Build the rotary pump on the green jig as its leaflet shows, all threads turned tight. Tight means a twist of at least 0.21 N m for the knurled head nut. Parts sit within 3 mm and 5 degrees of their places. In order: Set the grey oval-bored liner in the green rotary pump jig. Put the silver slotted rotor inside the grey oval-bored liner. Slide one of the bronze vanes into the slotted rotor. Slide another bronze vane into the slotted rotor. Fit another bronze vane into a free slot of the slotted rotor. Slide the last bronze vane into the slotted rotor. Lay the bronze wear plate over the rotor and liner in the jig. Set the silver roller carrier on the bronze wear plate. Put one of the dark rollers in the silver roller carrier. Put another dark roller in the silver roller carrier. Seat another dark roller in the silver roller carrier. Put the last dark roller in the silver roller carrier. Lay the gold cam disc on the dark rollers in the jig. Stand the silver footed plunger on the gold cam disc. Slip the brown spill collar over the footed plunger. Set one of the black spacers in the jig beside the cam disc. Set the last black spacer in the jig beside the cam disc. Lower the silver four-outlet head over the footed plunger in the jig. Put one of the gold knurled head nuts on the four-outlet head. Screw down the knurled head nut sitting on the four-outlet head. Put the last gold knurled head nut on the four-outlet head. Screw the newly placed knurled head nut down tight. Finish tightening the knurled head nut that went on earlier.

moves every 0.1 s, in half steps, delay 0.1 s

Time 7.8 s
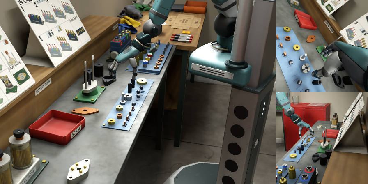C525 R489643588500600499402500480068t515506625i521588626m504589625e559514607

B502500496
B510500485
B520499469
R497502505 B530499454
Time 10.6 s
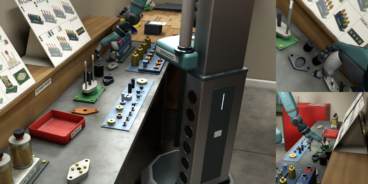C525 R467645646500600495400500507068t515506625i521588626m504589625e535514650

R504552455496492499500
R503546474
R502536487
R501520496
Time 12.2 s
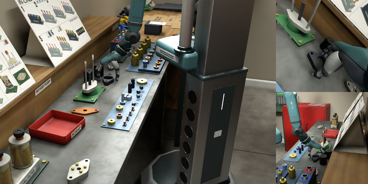C525 R468664635500600493400500501068t515506625i521588626m504589625e517526645

hold
Rt500511500i500489500m500488500
hold
Rt500511500i500489500m500489500
Rt500501500i500501500m500501500
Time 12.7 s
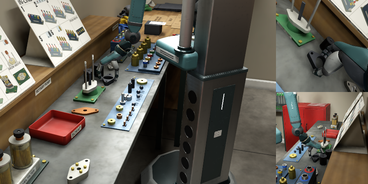C525 R468664635500600493400500501051t515513625i521580626m504579626e517526645

Rt501513498i500494499m500499499
Rt502524495i499487497m500495498
Rt502528494i499483497m500492498
Rt502530493i499479496m500488498
Ri500478496m500487497
hold
R501496502
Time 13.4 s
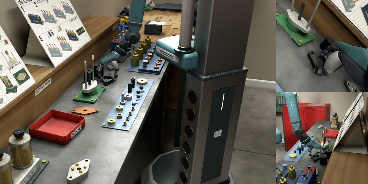C525 R468665635500600493400500501048t515516624i521579625m504579625e517526645

R501492502t502529493i499481496m501489497
R500484500t501527494i499482497m501490498
R500470500t501526494i499483497
R498454501t501524495i499484497m500491498
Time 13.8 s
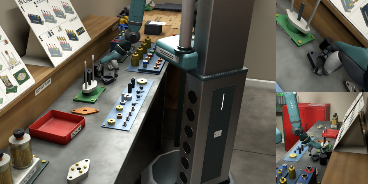C525 R468663635500600493400501501048t515515625i521579625m504578625e518525645

R492436502
R485430504t502523495
R478434504500502500500i500485497m501491498
R476448505
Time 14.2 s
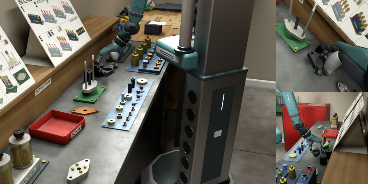C525 R466652636500600493400500501048t515515625i521579625m503578625e528518646

R481460505
R488474503t502525495i499484498
hold
hold
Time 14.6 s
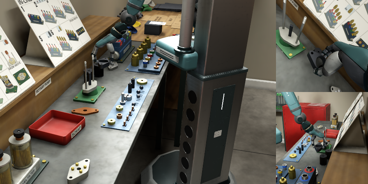C525 R463643637500600493400501502049t515515624i521578625m504578625e534514647

hold
B497500499
B488500493
Rt502524495i500485497 B475500482
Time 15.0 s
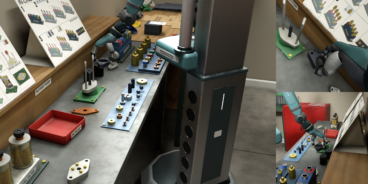C525 R462643636500600493400501501049t515515624i521578626m504578625e534514646

R501496498 B462501466
R502496501 B451503453
R501498504500502500500 B442504448
B437505448
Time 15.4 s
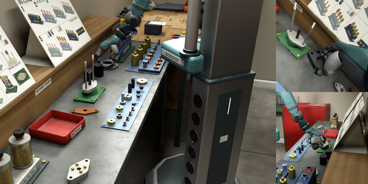C525 R469643630500600493400501507048t515515624i522578625m504578625e542514636

B434505449
B434505450
B438505455
B446505461
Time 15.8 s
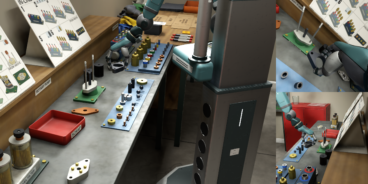C525 R482643621499600493402501521048t515515624i522578625m504578625e555514618

B455504470
B467504480
R500498500 B479503490
R500498500
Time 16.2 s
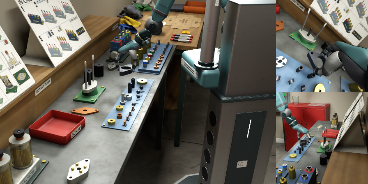C525 R490643615498600493405500530048t515515624i522578625m504578625e562514604

hold
R498498501500500500500
hold
hold
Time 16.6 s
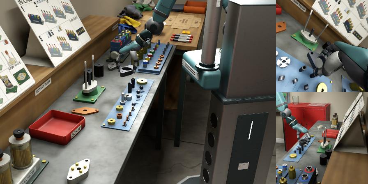C525 R491643612498600493405501530048t515515624i522578625m504578625e563514602

hold
R498480501 B500500500
R493462498500498500500
R483442490500496500500
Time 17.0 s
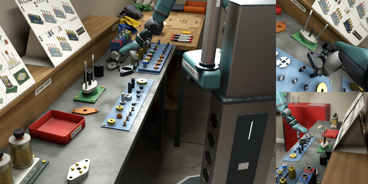C525 R491642612498600493405501530048t515515624i522578625m504578625e564513602

R468432484500494500500
R446428478500492500500
R430432472500490500500t503524495i498485497
R418444467500490500500
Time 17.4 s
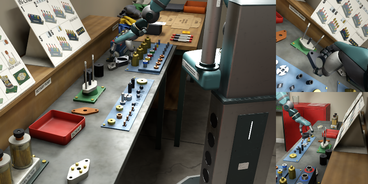C525 R484629609499600493404501526048t515515624i522578625m504578625e570510599

R412452463500490500500
R412460461500490500500
R414466462501490502500
R424476468501492502500
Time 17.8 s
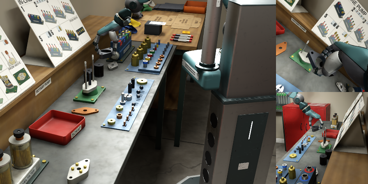C525 R466619602500600493402501519048t516515624i520579625m504578625e565513597

R436488472501494502500
R455504480501496502500
R473514487
R490510494500498500500
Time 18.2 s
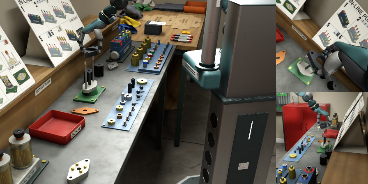C525 R452617596500600493401501514048t516515624i520579625m504578625e556517596

R499502498
Rt500525495i500484497
hold
R500498500501500502500
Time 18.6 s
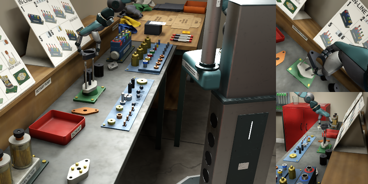C525 R451619595500600493401501513048t516515624i520579625m504578625e555519596

R500502500502496501500
R502508499504492501500
R502508499504494499500
R502504499
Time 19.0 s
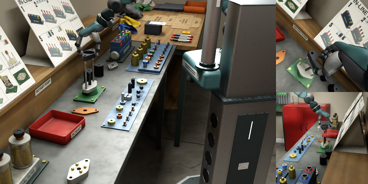C525 R451620595500600495401500511048t515515624i521578625m504578625e554519595

R500504500
R500506500
R500506500
R502504501
